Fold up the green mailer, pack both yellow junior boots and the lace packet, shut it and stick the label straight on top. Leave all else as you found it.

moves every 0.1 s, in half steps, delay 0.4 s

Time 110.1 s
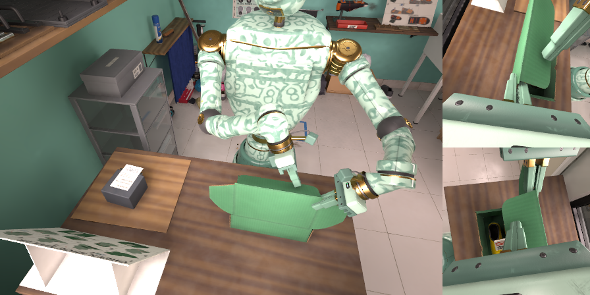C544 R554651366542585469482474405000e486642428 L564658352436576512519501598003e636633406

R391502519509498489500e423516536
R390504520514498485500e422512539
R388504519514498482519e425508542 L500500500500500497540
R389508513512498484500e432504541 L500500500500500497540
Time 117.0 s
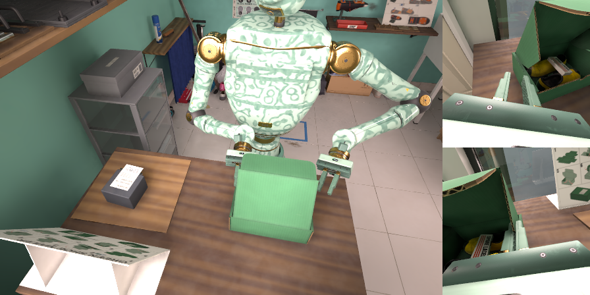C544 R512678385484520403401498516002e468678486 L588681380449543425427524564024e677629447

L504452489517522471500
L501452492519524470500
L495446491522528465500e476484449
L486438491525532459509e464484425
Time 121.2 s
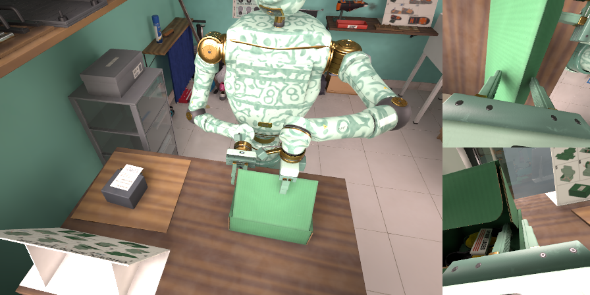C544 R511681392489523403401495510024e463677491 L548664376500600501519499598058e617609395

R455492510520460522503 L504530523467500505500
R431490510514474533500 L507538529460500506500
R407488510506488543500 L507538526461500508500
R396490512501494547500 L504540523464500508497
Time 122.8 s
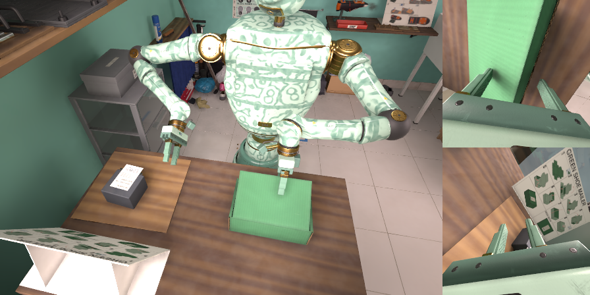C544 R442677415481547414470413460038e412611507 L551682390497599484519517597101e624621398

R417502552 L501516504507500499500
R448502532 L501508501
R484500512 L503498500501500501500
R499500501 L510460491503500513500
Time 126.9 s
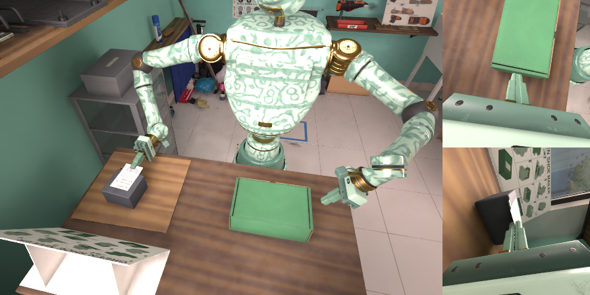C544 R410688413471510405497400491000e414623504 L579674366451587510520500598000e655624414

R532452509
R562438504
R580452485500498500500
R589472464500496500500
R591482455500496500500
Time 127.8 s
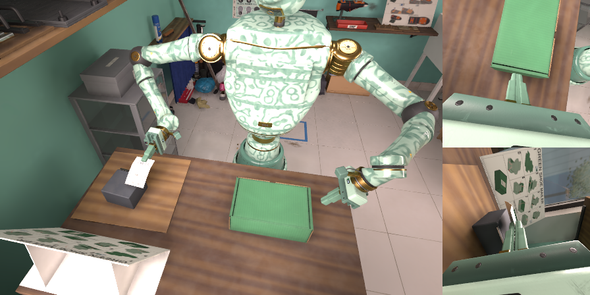C544 R429676409472511405497401489000e414622504 L579674366451587510520500598000e655624414

R593494458500496500500e532562445
R596496461e539564447
R597496468500496500500e546566449
R599498474e553564451
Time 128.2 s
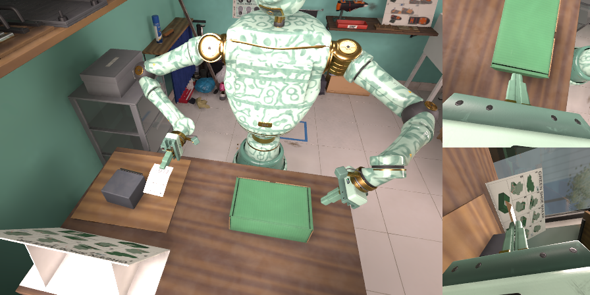C544 R449674398474512404497401488000e418636494 L579674366451587510520500598000e655624414

R601498478501498499500e558560451
R602500485501496499500e565556456
R601502491e569554460
R601502494500498500500e576552462
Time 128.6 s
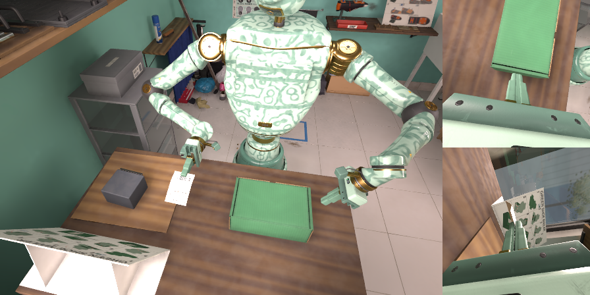C544 R473674389476512404497401488000e428651483 L579674366451587510520500598000e655624414

R602502495500498500500e579546465
R602502495500496500500
R602502495
R602504495501496499500
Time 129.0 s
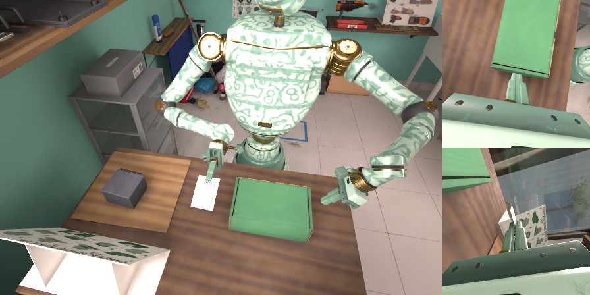C544 R495674386478513403497401487000e444663473 L579674366451587510520500598000e655624414

R604504497e587520471
R601502496
R595504496500496500500
R558516499
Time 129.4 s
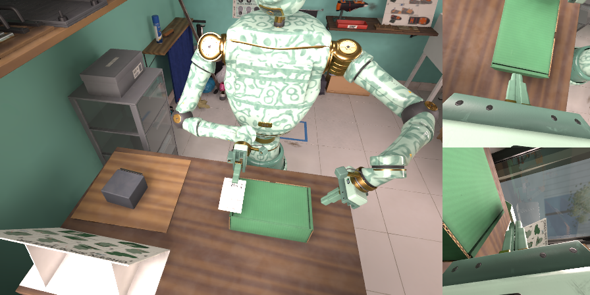C544 R518675384480513403497401487000e463671467 L579674366451587510520500598000e655624414

R518528503
R501530507
R499524508
R501520510
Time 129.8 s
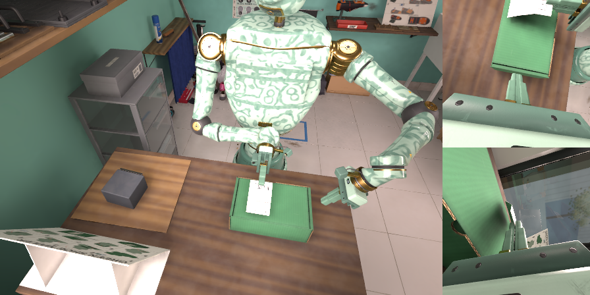C544 R537677383481514403498401487000e479674463 L579674366451587510520500598000e655624414

R501518507
R500510506
R500502503
hold
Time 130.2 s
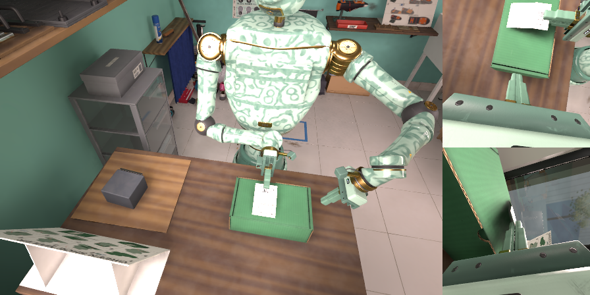C544 R537682384482514403498401487000e480675464 L579674366451587510520500598000e655624414

hold
L452502503
L406506506500498500500
L388510506
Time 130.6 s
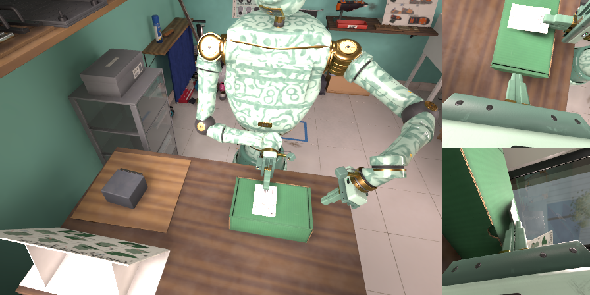C544 R537684385482514403498401486000e480675465 L579674366451587510520500598000e655624414

R499500501 L391510506
L392514505
L394518503499498501500
L398532502
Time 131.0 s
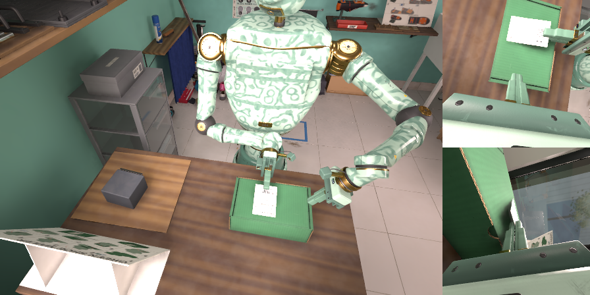C544 R537684385482514403497401486000e480675465 L563675367451587510519499598000e645627408

L408542501
L443542499
R501498501 L482536500
L500526500
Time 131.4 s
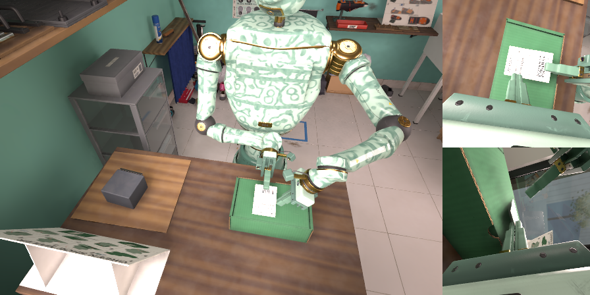C544 R537684385482514403497401486000e480675465 L537682368451587510518499598000e627631402

R501498501500500500514 L503516500
L501514499
R501496501
R501496504
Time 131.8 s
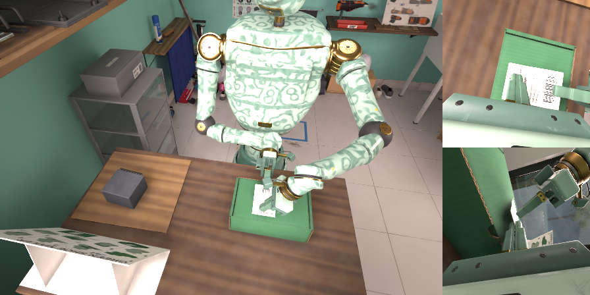C544 R537684385482514403498401486000e480675465 L532688368451586509518500598000e620635402

R499496508e497500500
R497496527e492504509
R489496542 L503510500
R454494538 L503496500
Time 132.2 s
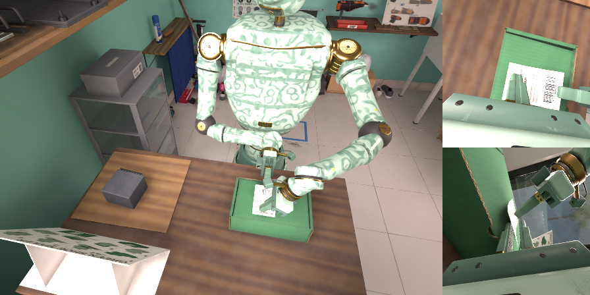C544 R537683386482514403498401486014e480675465 L532688368450586509518500598000e620635402

R416488523 L502482506
R406480514504500499500e411482520 L505482536
R409474511509502498500e415474516 L510496563
R413472510510502499500 L510510547
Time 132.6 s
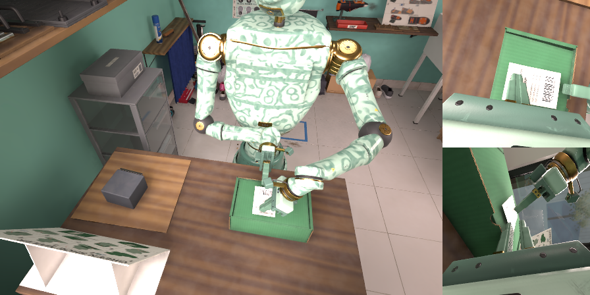C544 R530682394482514403498401486014e474676470 L532687368451587509518500598000e620635402

R412472509510500499500 L505516517
R409478506511500498500 L500518503
R409480506511502498520e419450523 L499516501
R410482507510502499500e421442522
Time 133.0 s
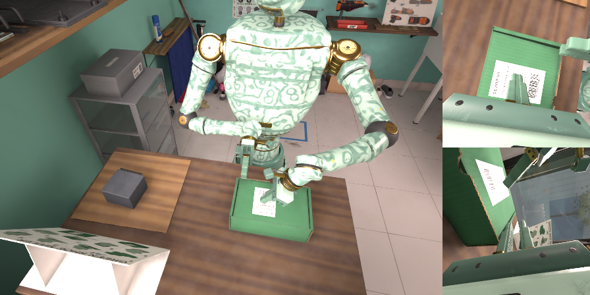C544 R511677397483521404496402480014e455671475 L534687377451587508518501598000e626635404

R408484504510502499531 L500510500
R409486503511500498500 L501496501
R416484505509500498500 L501480507
R447488504504500499500 L506480537
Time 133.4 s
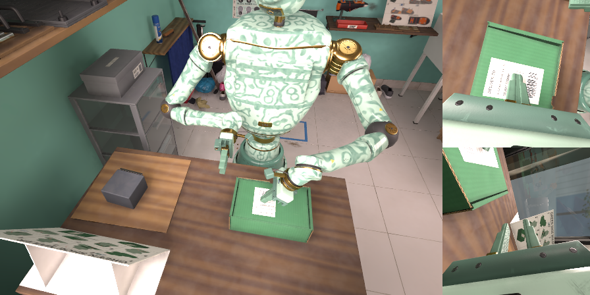C544 R491672398483529406495404472049e437660480 L534688377450586508518501598000e626637404

L512494564
L510510547
L503520516
L499522501
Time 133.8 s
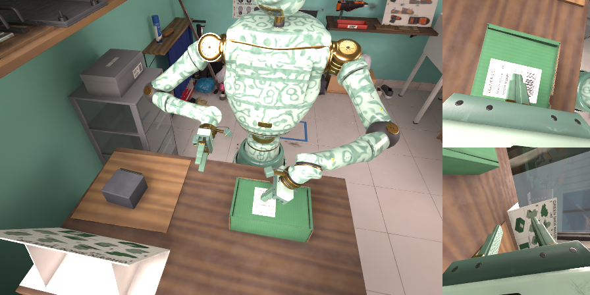C544 R476670399483534408494406466060e424646487 L534686380451587509518500598000e628635404

L500516500
L501512501
L504506502
L517472498
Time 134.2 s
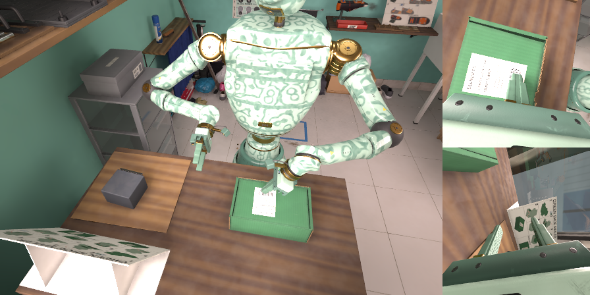C544 R476670399483534407494406467060e424646487 L535689386450586509518501598000e631637406

L537434494501500499510
L565430486500500500509
L589452480500500500517
L599464474
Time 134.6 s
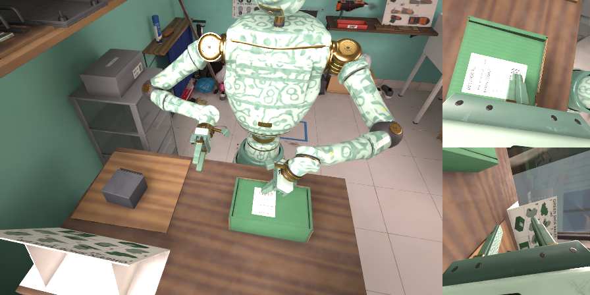C544 R476670399483534408494406466060e424646487 L537687386451587509518500598000e632636406

L604470472500502500518
L602470474
L602472474500500497517
L602472474
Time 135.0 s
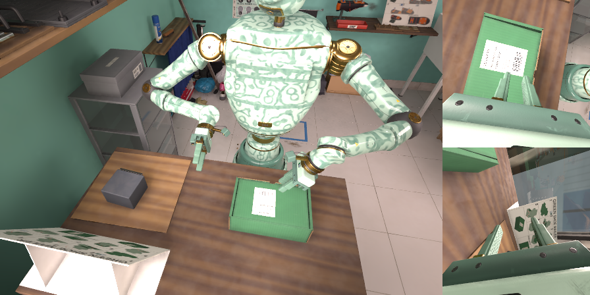C544 R476670399483534407494406467060e424646487 L554675382450586509518500598026e646628409

L595472475500500500500
L559482485
L520494496
hold
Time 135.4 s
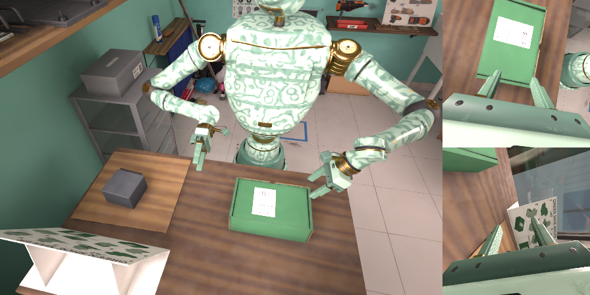C544 R476670399483534407494406467060e424646487 L576669375451587509518500598060e659622417

hold
hold
hold
hold
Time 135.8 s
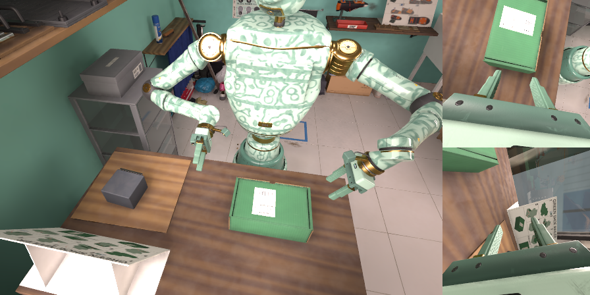C544 R476670399483534408494406466060e424646487 L584667373451587509518500598060e663620419

hold
hold
hold
hold
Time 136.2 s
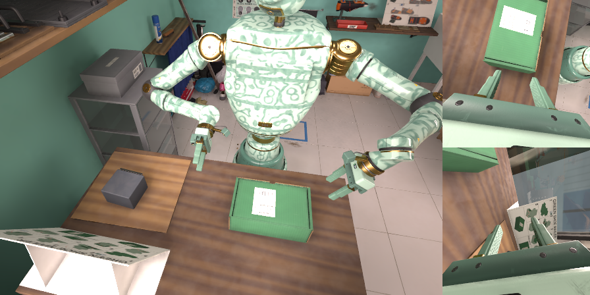C544 R476670399483534408494406466060e424646487 L584667373451587509518500598060e663620419

hold
hold
hold
hold
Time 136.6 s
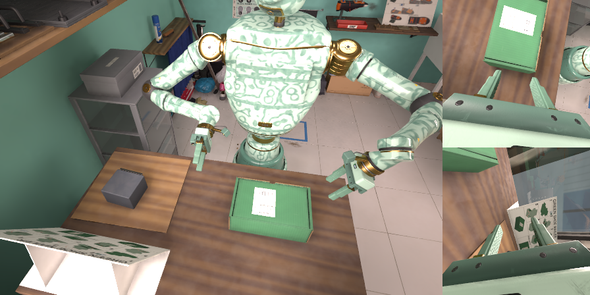C544 R476670399483534408494406466060e424646487 L584667373451587509518500598060e663620419

hold
